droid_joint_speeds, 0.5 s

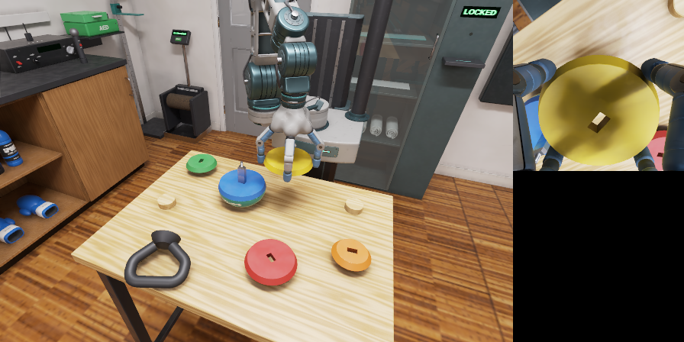R joints 51 -88 -8 135 0 52 22, 366 21 150, 0 0 -100, 97 26 0, 128, tips 0 -73 157, 73 0 158, 0 74 158, -73 0 158. Torso joints 581. Base. Camera 982 180 558, -76 -31 -58, -38 92 0

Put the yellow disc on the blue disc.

[0.30, 0.40, 0.02, -0.07, -0.01, 0.07, -0.02, 0.30, 0.000, 0.000, 0.000, 0.000, 0.000, 0.000, 0.000, 0.000, 0.000, 0.000, 0.000, 0.000, 0.000, 0.000, 0.000, 0.000]
